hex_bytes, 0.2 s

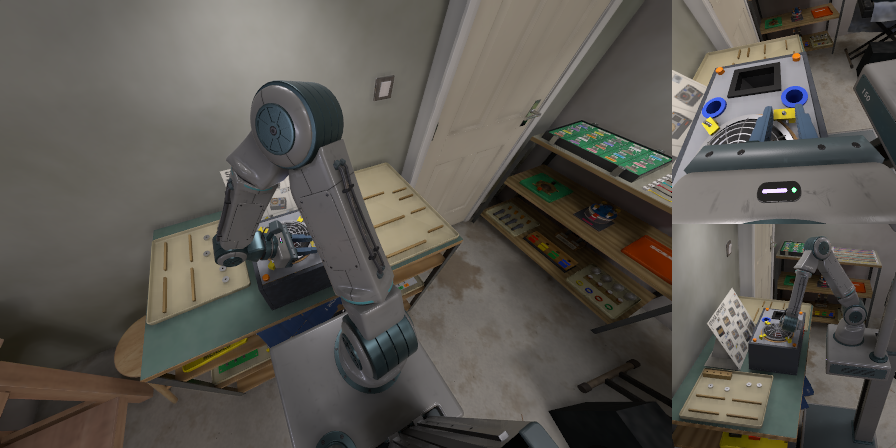R -72 548 377, 78 50 39, 40 9 -91, 31. Base. Camera 1599, 0 77 64, 100 0 0

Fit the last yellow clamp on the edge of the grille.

7E181581685C7F88A2947800800800
